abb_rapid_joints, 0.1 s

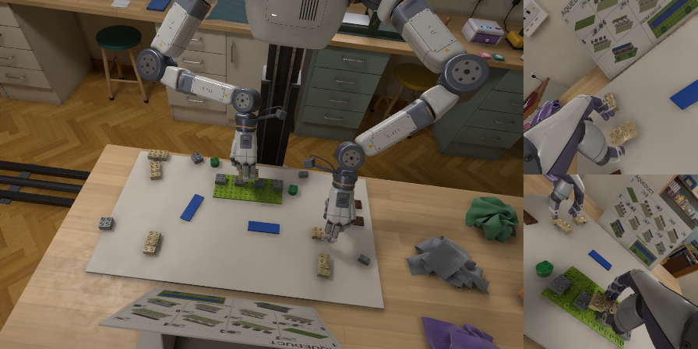R joints 23 34 -67 118 1 -79 67, 413 -77 83, 0 1 -100, 100 9 0, 26, tips 15 26 124, 23 66 125, 7 66 125, -10 43 56, -22 42 51. L joints 72 38 -115 94 24 -50 95, 565 171 65, 0 0 -100, -100 -1 0, 57, tips 14 -11 124, 23 -82 125, 7 -82 125, -10 -40 66, -21 -39 59. Torso joints 856. Base. Camera 1040 -44 851, -63 1 -78, -9 99 9
T_ROB_R: MoveAbsJ [22.9,34.0,-67.1,118.2,0.6,-78.5,67.3], vmax, fine, tool0;
T_ROB_R: g_MoveTo 25.6;
T_ROB_R: Set_thumb [15.1,25.7,124.2];
T_ROB_R: Set_index [23.4,66.1,125.2];
T_ROB_R: Set_middle [6.7,66.5,125.0];
T_ROB_R: Set_ring [-10.1,43.4,55.6];
T_ROB_R: Set_little [-21.9,41.8,50.6];
T_ROB_L: MoveAbsJ [72.2,37.5,-114.8,93.9,24.4,-49.8,94.6], vmax, fine, tool0;
T_ROB_L: g_MoveTo 56.7;
T_ROB_L: Set_thumb [14.5,-10.6,124.2];
T_ROB_L: Set_index [23.4,-82.3,125.2];
T_ROB_L: Set_middle [6.8,-82.2,124.8];
T_ROB_L: Set_ring [-9.8,-40.1,65.8];
T_ROB_L: Set_little [-21.4,-39.0,59.3];
Set_torso [856.0];
Set_base [0.0,0.0,0.0];

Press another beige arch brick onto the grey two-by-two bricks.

T_ROB_R: MoveAbsJ [21.7,31.6,-67.3,115.8,-2.3,-80.2,70.5], vmax, fine, tool0;
T_ROB_R: g_MoveTo 11.0;
T_ROB_R: Set_thumb [17.9,54.5,113.5];
T_ROB_R: Set_index [21.4,50.2,120.3];
T_ROB_R: Set_middle [5.1,51.7,119.2];
T_ROB_R: Set_ring [-10.4,42.8,55.6];
T_ROB_R: Set_little [-21.4,41.3,51.0];
T_ROB_L: MoveAbsJ [71.9,37.3,-114.9,93.7,23.8,-50.1,95.0], vmax, fine, tool0;
T_ROB_L: Set_thumb [14.5,-10.5,124.2];
T_ROB_L: Set_index [23.4,-83.1,125.2];
T_ROB_L: Set_middle [6.8,-82.2,124.7];
T_ROB_L: Set_little [-20.9,-39.1,59.2];
Set_base [0.0,0.1,0.0];
